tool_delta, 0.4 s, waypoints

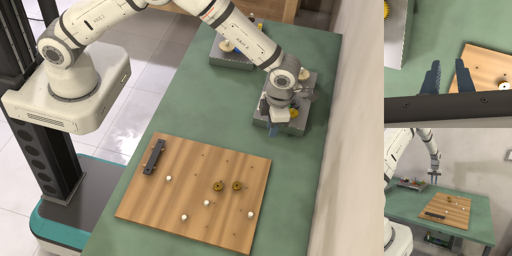R 228 940 796, 0 100 1, 5 1 -100, 22. Base. Camera 1893, 0 76 65, 100 0 0

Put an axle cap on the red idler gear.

R446644531500500500500
